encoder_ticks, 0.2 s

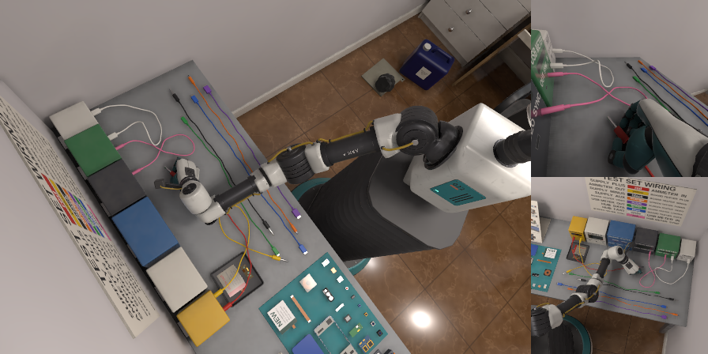R joints 30 37 41 -11 -86 143, 353 -707 -4, 17 -39 -91, -91 -42 0, 9, tips 18 29 106, 18 64 108, 6 43 74, -10 40 66, -22 39 60. Torso joints 335. Base. Camera 591 -435 1118, -35 0 -94, -51 84 18
2392,2466,2510,1927,1074,3676,9,18,29,106,18,64,108,6,43,74,-10,40,66,-22,39,60,335,0,0,2048

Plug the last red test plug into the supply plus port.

2393,2465,2507,1927,1075,3677,6,17,30,106,18,59,108,6,43,75,-10,40,66,-21,39,60,334,0,0,2048
